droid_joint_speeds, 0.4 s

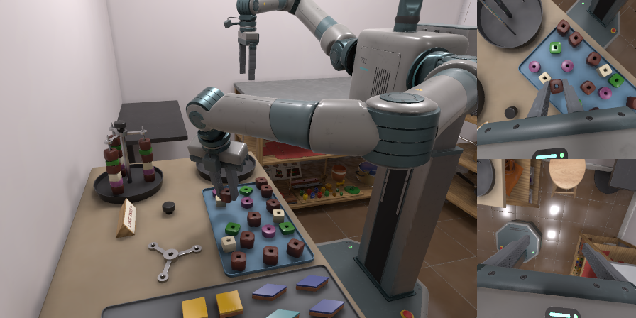R joints -6 114 17 124 -64 85 -142, 408 -443 237, 0 0 -100, 0 -100 0, 128. L joints 90 37 -93 86 -71 83 -81, 632 174 64, -20 -26 -95, -79 61 0, 30. Torso joints 679. Base. Camera 775 837 496, -23 -87 -44, -97 25 1

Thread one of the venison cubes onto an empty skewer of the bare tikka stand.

[0.00, 0.01, 0.01, -0.01, 0.02, 0.01, -0.01, 0.00, 0.30, -0.09, 0.01, 0.34, 0.12, -0.13, 0.98, 0.79, -0.008, 0.000, 0.000, 0.000]
